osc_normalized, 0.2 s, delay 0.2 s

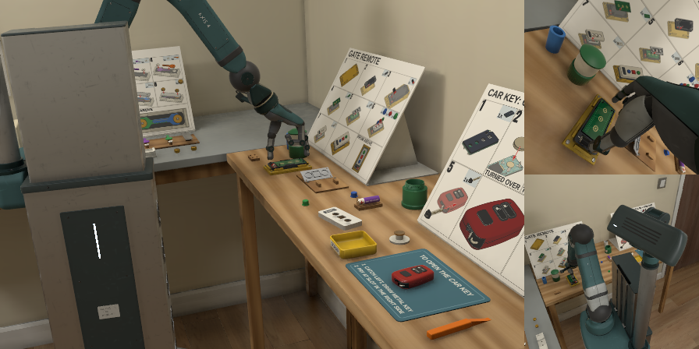R 103 -473 43, -5 4 -100, 13 -99 -5, 57, tips 15 -2 124, 15 96 125, 7 43 73. Base. Camera -1415 -205 514, 94 -12 -32, -15 -99 -7

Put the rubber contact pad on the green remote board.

[-0.040, -0.004, 0.069, 0.001, 0.002, -0.016, -0.21, 0.000, 0.000, 0.000, 0.000, 0.000, 0.000, 0.000, 0.000, 0.000, 0.000, 0.000, 0.000]
